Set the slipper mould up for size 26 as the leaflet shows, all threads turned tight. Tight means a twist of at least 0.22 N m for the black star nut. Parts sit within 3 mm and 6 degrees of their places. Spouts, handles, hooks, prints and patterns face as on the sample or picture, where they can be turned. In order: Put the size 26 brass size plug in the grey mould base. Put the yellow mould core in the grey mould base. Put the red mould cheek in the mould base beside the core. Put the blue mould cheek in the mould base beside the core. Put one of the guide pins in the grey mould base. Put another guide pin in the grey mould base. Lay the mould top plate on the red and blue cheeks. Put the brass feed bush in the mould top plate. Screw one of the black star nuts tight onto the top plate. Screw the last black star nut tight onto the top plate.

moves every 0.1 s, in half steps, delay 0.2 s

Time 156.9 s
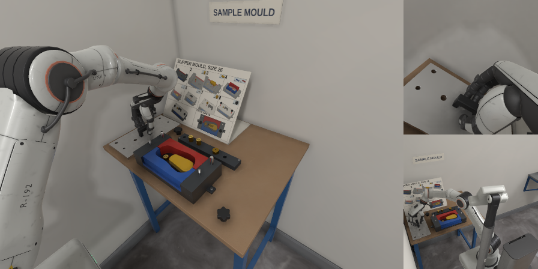C536 R429619432492600494424498565030t522540676i533590678m509591678r486557594l469555585e434523324

Rt499504500i500494500m500495500
Rt499504500i500499499m500495500
Rt500504500i500500499m500495500
Rt500504500m501500500
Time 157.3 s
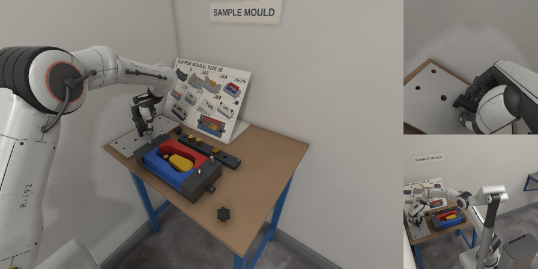C536 R428620432492600494424498565019t522545676i534585679m509584678r486557594l469555585e434523324

Rt500504500m500501499
Rt500504500
Rt500501500m500498500
Rt501508497i499495498m500494498r500501498l501500498
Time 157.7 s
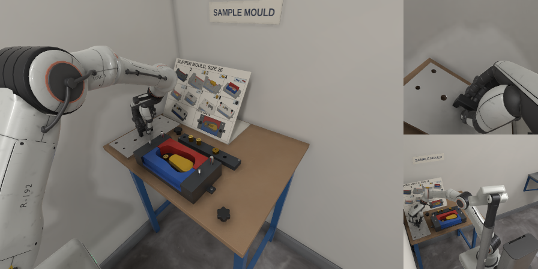C536 R429620432493600494424498565014t521549677i534585678m509583678r486557594l469555585e434523324

R499494497t501516494i498491497m499490496r500500496l501501496
R499486497t502521493i498489497m499489495r500500496
R501472498r500500496l501501496
R501454498i498489496r500500496l501501497
R502436497502502501500r500500496l501501497
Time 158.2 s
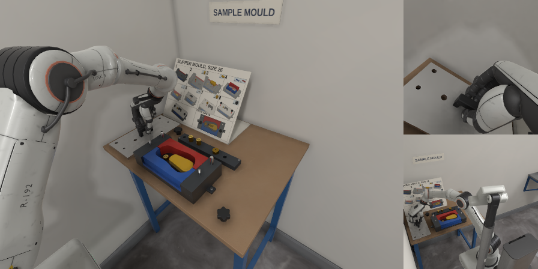C536 R429620431493600494424498565009t521552676i533584678m509581678r486557590l470556581e434523324

R507412490502508501500r500501496l500501497
R513406480500514500500r499501496l500500497
R523408465501526498500t503520493i499491497r499501496l500501497
R531422453501536498500
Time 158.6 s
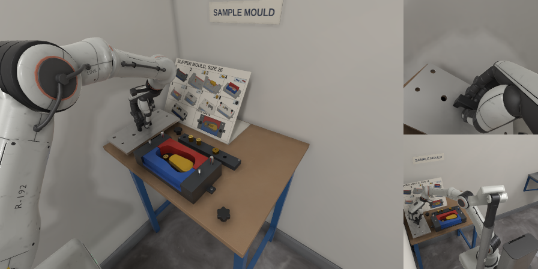C536 R429610431492600495426498567009t520552676i533583677m509581678r486557585l470558577e433519320

R540438443500542500500r500501497l500501497
R542454439498546499500
R544470436498550499500r500502498
R544478436499548497500
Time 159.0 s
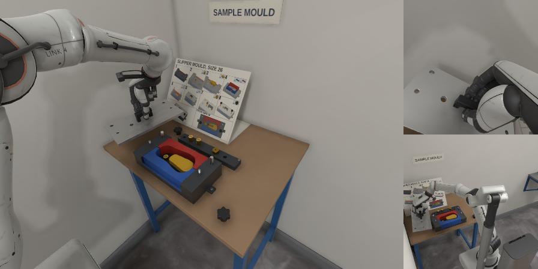C536 R436594422491600497445498583008t520552676i534583677m509580678r486558581l469559574e430508304

R544486436499548497500
R543488438499548497500t504519493i498490497r499502499
R543488438499548497500
R544488436499548497500
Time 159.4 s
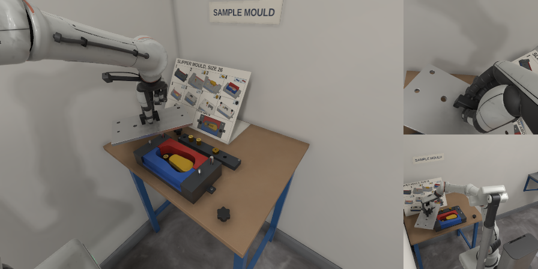C536 R444592410491600499475498597008t520552676i534583677m509580677r486560580l469559572e425500285

R546488437499548497500
R545488439498548496500
R545488439498548496500
R544488440498548496500
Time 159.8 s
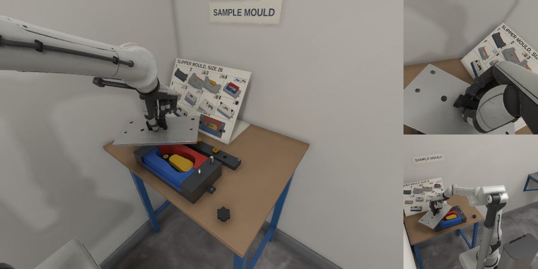C536 R454592395491599503517498599008t521552676i534584678m509580677r485561579l469559572e419497269

R542488444497544498500
R536488449497538498500
R529490459498530496500
R524490468498524496500
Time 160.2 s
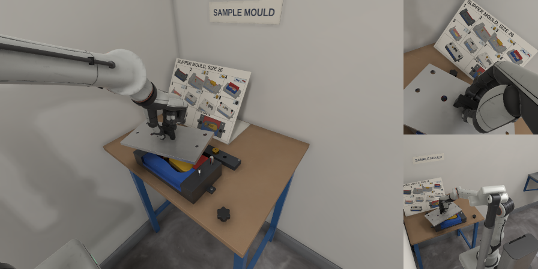C536 R463592383492600506548499588008t520552676i534584678m509580677r485561579l469559572e413497258

R516498482498514496500
R508504491498506496500
R504502498
hold
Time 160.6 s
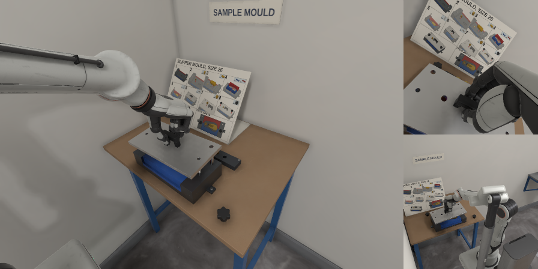C536 R468592375493600507566500575008t521552676i533584678m509580677r485561579l469559572e411498254

hold
hold
R501494498501502503500
R502500501500502507500
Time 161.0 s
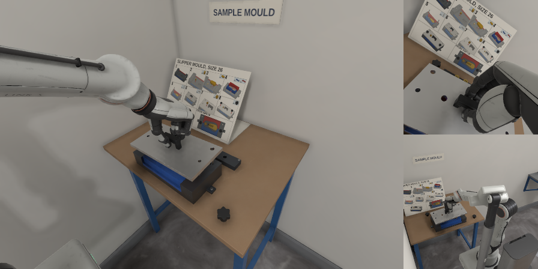C536 R469594375494600506567500574008t521552676i533584678m509580677r485561579l469559572e412498254

R502504501499502509500
R502504501500502507500
R501506498
R501508496
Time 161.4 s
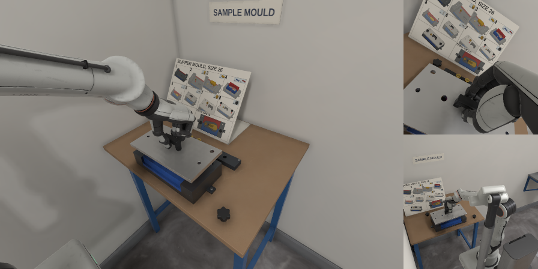C536 R469596375490599505568503573008t521552676i533584678m509580677r485561579l469559572e413498256

R501510496
R501510498
R501514498
R501514496
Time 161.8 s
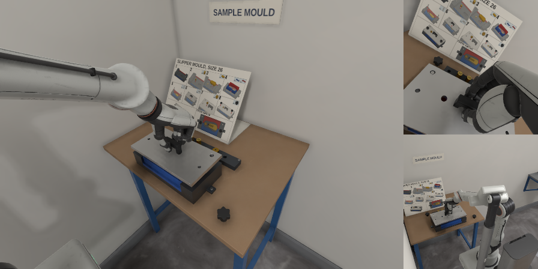C536 R469599375488599506568504573008t520552676i533584678m509580677r485561579l469559572e413497258

R501512496
R501508498
hold
hold
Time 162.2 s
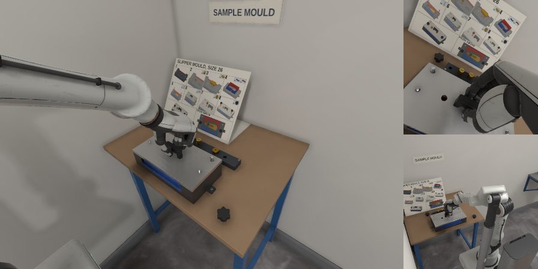C536 R469605375488599506568504573007t521553676i533584678m509580677r485561579l469559572e414497260

Ri498490496m500494497
hold
R499506497t502513496i499492497m500495498
Rt500504499i500497500m500498500
R499506497t500499500i500501501m500501501
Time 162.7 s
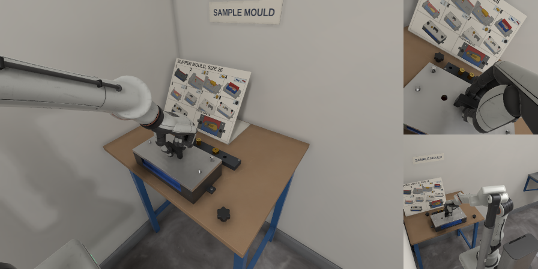C536 R469605375488599506568504573005t521554675i533583677m509578676r485561579l469559572e414497260

Rt500499500i500502500m500503501
Rt500499500i500503500m500504501
R499506497499500502500t500498499i500504500m500505501
R499504497t500494500i500508501m500511502r500499502l500499502
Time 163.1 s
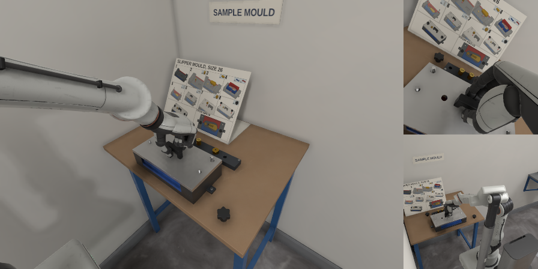C536 R469606375489599506568503573007t521552676i533583677m509577675r485561579l469559572e415497261

Rt501487501i500516501m500518503
R501502496t501485501i500519500m500526502r500497509l501497507
R499502497i500518500m500524502r500498506l501499505
R499500497t500494500i501506500m500519502l502497505
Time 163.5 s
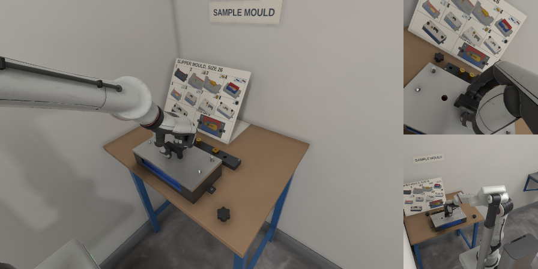C536 R469606375488599506568504573021t521545676i533590678m509585675r486560581l468558574e415497261

R499488497i501497500m500512502r500498505l501498504
R499474497i500494500m500506502
R499460497m500495501r500500503l501500502
R503452499m500489500r500501502l501501502
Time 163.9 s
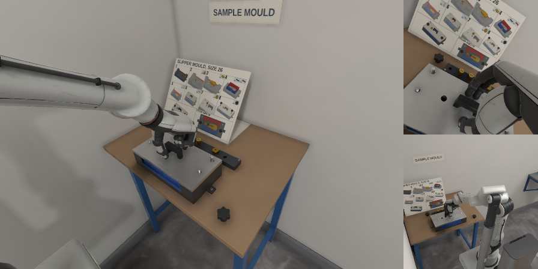C536 R469604375488599506568504573052t521534676i534604678m509610678r486557588l470555581e414497260

R516450505500496500500m500490499r500501502
R533458512499492497500r500500502l500501502
R557476523497486493500m500498500
R579494533497480491500r500500501
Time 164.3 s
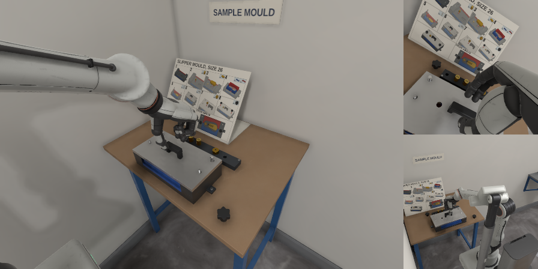C536 R471593376489599506567503574046t521533676i533600678m509601678r486557593l470555584e413498257

R600504541498476489500
R609510542500474488500
R600530537502478487500
R581552529502482489500
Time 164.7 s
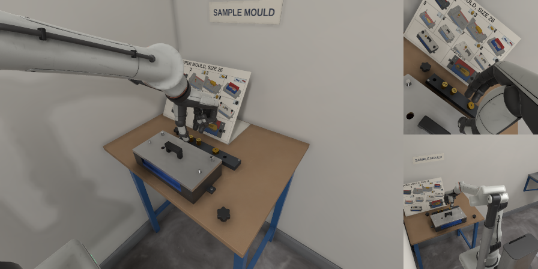C536 R490592383495600502554501584045t521534676i533600678m509600678r486557594l470556585e420497269

R550566518503488492500
R528568509503494495500
R509552501
R501534498
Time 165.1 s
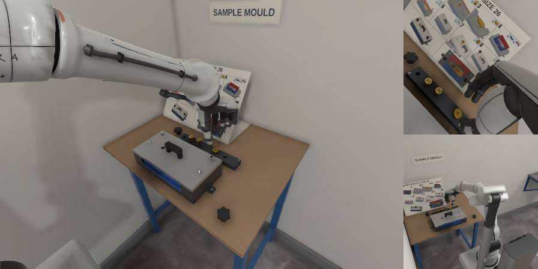C536 R505604389500600501543499590045t521534676i533600678m509600678r486557594l470556585e432501283

R498516496
hold
hold
hold
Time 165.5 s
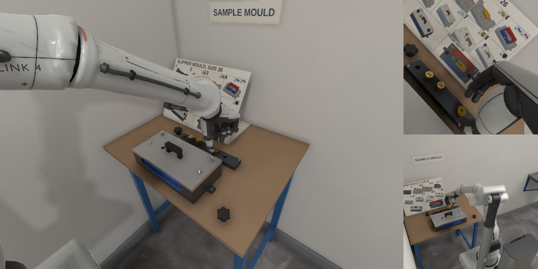C536 R506611390501600502543498590045t521534676i533600678m509600678r486557594l470556585e435502286

hold
R498498499
R497498501
hold
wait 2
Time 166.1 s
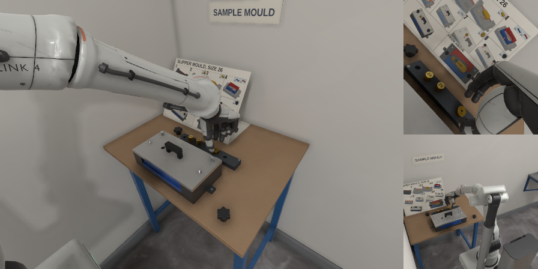C536 R506611390501600502543498590045t521534676i533600678m509600678r486557594l470556585e435502286

R499512497501500498500t500503501i500497501m500495500
R501526498
R499532497t500504500i500496500m500495500
R499528497t500506500i500494500m500495500
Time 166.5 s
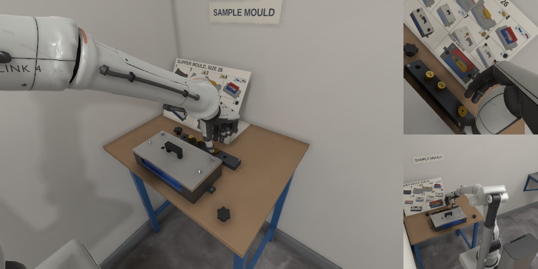C536 R506612390502600502543497590044t521534676i533600678m509599678r486557594l470556585e435502286

R499518497i500494500m500495500
R501510498t500504500i500494500m500495500
Rt500505500i500494500m500495500
Rt500505500i500494500m500495500
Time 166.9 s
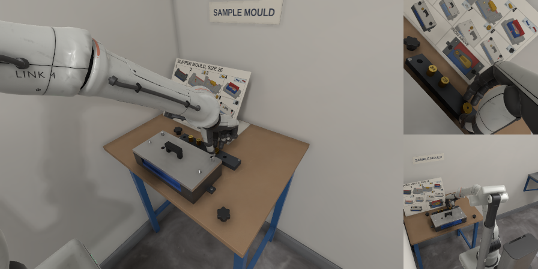C536 R506618390502600502543497590029t522541677i533592678m509591678r486557594l470556585e437503288

Rt500505500i500494500m500495500
Rt500502500i500494500m500495500
Rt500500499i500499499m500498499
Rt500507498i500497499r500500499l500500499
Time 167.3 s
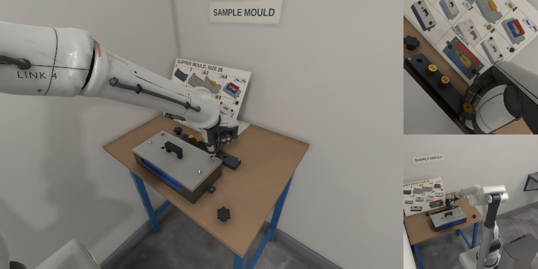C536 R506619390502600502543497590019t522545677i534586679m509585678r486557594l470556585e437503288

Rt501512497i499495498m500497498r500500496l501500496
Rt501515496i499493498m500495498
Rr500500496l501501496
Rm500494498r500500496l501501496
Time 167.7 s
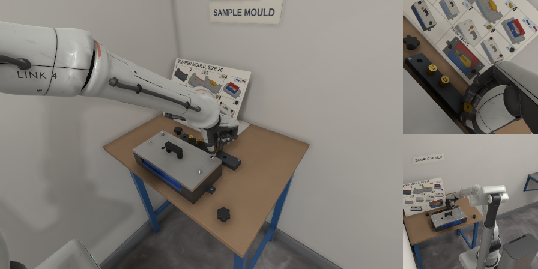C536 R506619390502600502543497590017t521546677i534585678m509584678r486557591l470556582e437503288

R498492499i498492498r500500496
R498486499r500501496l500501497
R499476497r500501496l500501497
R499468497
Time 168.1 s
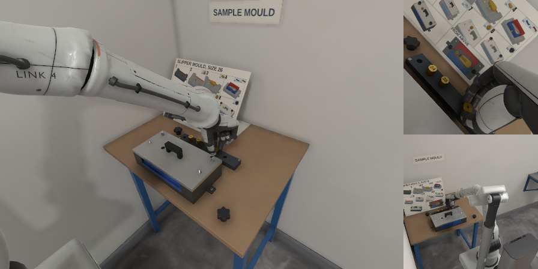C536 R506618390502600502543497590016t521547676i534585678m509584678r486557587l470557578e437503288

R497454498t502513497r499501496l500501497
R489440498
R473424497
R454416494r500502499l500501498
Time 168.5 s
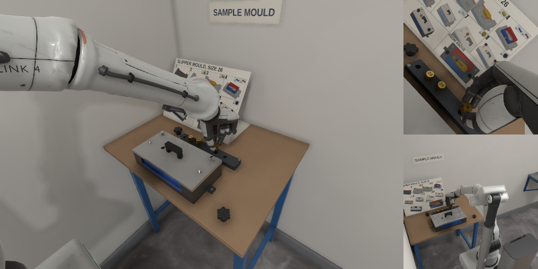C536 R506610390502600503543497590016t521547677i534585679m509584678r486558582l469558574e435502286

R426422492
R404438490
R391458488i499492497r499502499
R382474487
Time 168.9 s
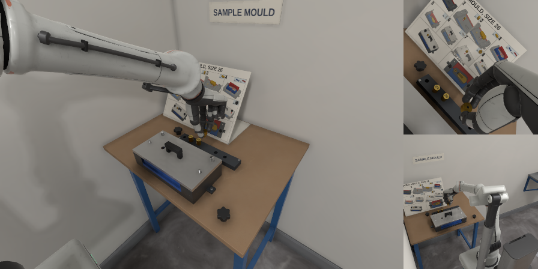C536 R493593389503600503543496590016t521547677i534585679m509584678r486560580l469559572e426499277

R379492488
R383508488
R413532491
R445552493
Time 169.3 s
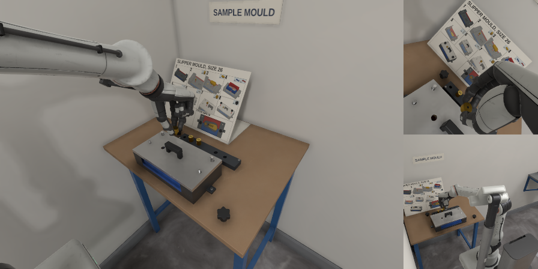C536 R468589387503600503543496590016t521547677i534584678m509584678r485561579l469560572e416497263

R473550497
R489534498
R497516498
hold
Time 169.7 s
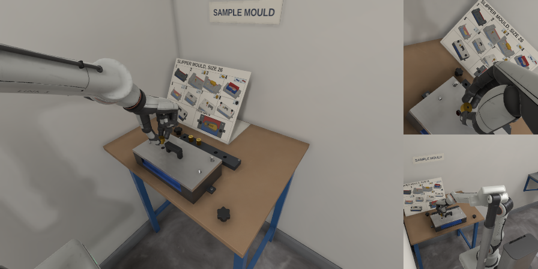C536 R458598386503600502543497590016t521547677i534584678m509584678r485561579l469560572e415497260

hold
hold
hold
Rt503513496
R503500499
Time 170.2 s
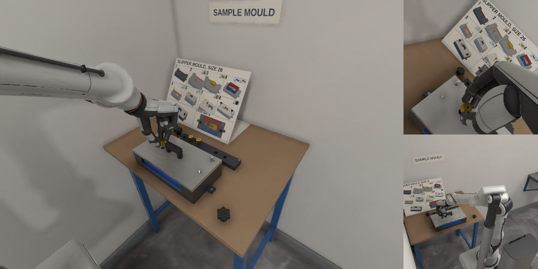C536 R457600386502600502543497590016t521547677i534584678m509584678r485561579l469560572e415497261

hold
hold
hold
R502506497
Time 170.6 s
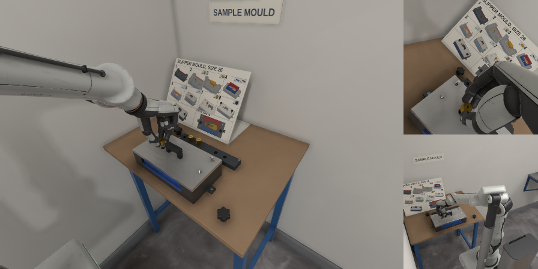C536 R457600386502600502543497590016t522547677i534584678m509584678r485561579l469560572e415497262

R501512496
R501516496
R501514498
R501512498
R501510498
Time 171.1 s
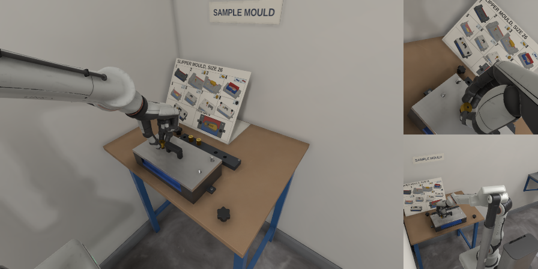C536 R457602385502600502543497590016t522547677i534584678m509584678r485561579l469560572e416497262

R501506498
hold
hold
hold
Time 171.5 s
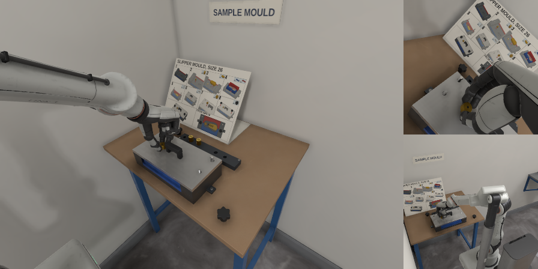C536 R458605385502600502543497590016t522547677i534585678m509584678r485561579l469560572e416497263

Rt501506499i499496499m500497499
R501500498t500501500i500499500m500499500
Rt500499500i500501500m500501500
R499498497t500499500i500502500m500502500
R499496497t500498500i500502500m500503500
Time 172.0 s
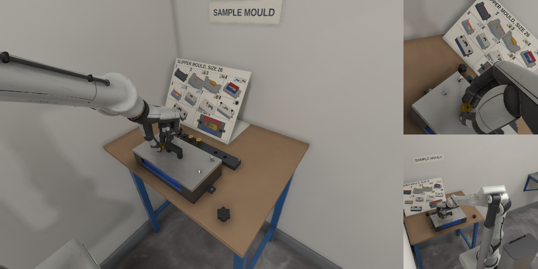C536 R458605385502600502543497590018t522545677i534585679m509584678r485561579l469560572e416497264

Rt500498500i500503500m500503500
R500496500t500492500i500509500m500509500r500497504l501498505
R500494500t500488500i499513500m500513500r501496505
R501484498t500484500i499516500m500517500r500498508l501497508
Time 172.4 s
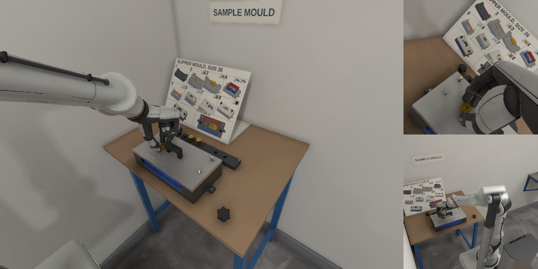C536 R458605385502600502543497590024t522543677i535589679m509588678r485561580l469559572e416497263

R500474500t500489500r500499505l500499505
R502462508500498500500l500500504
R504460519500494500500r500500503l501500502
R509474544500486500500r500500503l501500502
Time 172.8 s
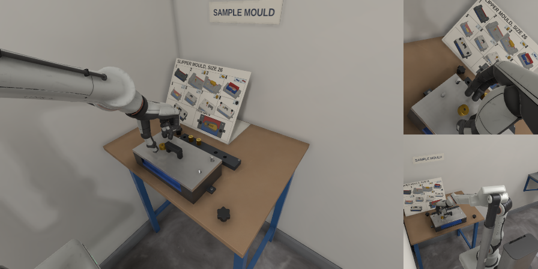C536 R458601386502600503543497590058t522527677i534606679m509606678r486557588l469556580e416497262

R514494569497480501500r500500503l501500502
R519504591496474502500r500500503l501500502
R519508606499470502500r500500503
R520508611499470502500l500499501
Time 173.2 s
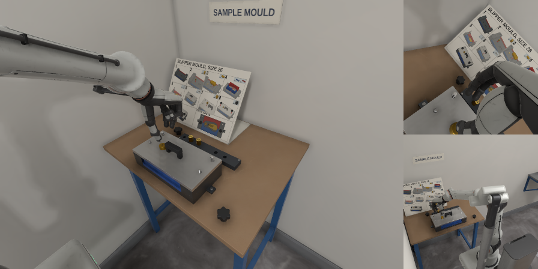C536 R459596395502600502534498594059t522526677i534606679m509606678r486557591l469556583e418497270

R520512611499470502500l500499501
R517524597502474501500
R513540578503478502500
R509550549503486502500
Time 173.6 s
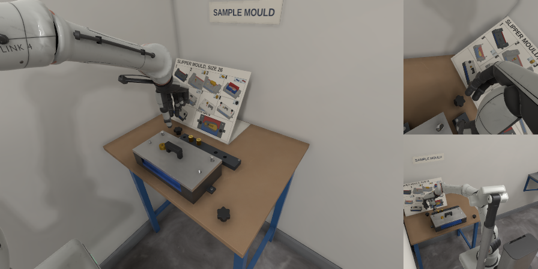C536 R464599421501600498509502600059t522526677i534606679m509606678r486557594l469555585e428503294

R507556526504494501500
R503544509504498501500
R500530500503500499500
R501514496
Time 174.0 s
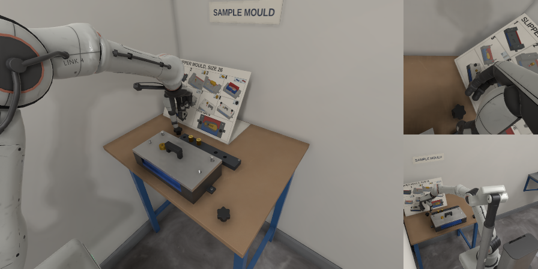C536 R466609431500600498500502600059t522526677i534606679m509606678r486557594l469555585e434511308

R499502497
hold
hold
hold
hold
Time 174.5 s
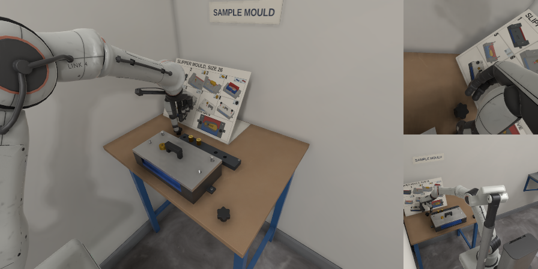C536 R466613431500600498500502600059t522526677i534606679m509606678r486557594l469555585e434512309

hold
R499496497
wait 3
R501512496t500507500i500492500m500494500
R501526496502498501500t500512500i500487500m500488500
R501532496t500513500i500486500m500487500
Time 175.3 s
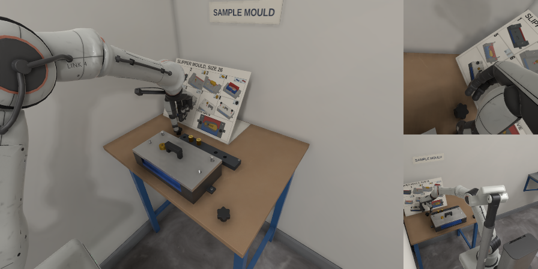C536 R466613431500600499500501600059t522526677i534606679m509606678r486557594l469555585e434512309

R499526497t500512499i500486499m500487499
R499516497t500511499i500492499m500489499
R499508497t500499500i500498500m500495500
R498506496t500503499i499497499m500501500r500500499
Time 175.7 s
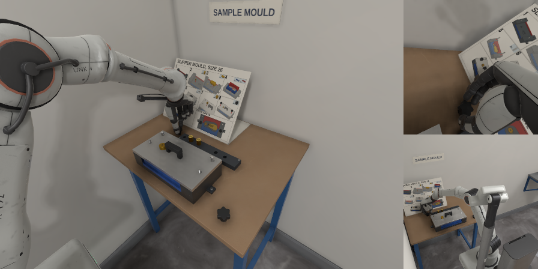C536 R466619431500600499499501600030t522539677i534591679m509592678r486557594l469555585e435513311

Rt501507498i499495499m500500499r500500497l501501497
Rt501512497i499493498m500499498r500500496l501501496
Rt502509498i499495499r500500496
R501498498t501506499r500500496l501501496
